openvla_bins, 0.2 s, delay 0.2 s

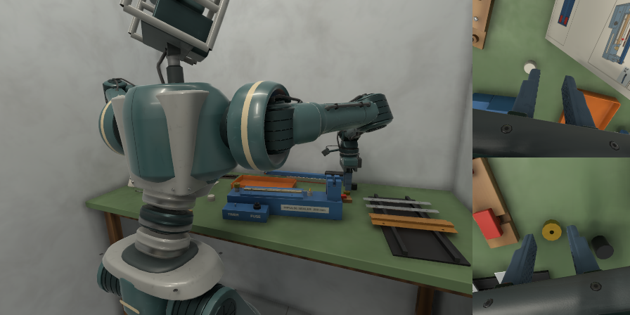R 440 111 958, 6 97 22, 27 -23 94, 38. L -160 -19 1003, 5 97 23, 36 -23 90, 28. Base. Camera 391, -6 -97 -23

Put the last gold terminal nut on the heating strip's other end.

129 135 130 128 128 128 87 128 128 128 128 128 128 64 128 128 128
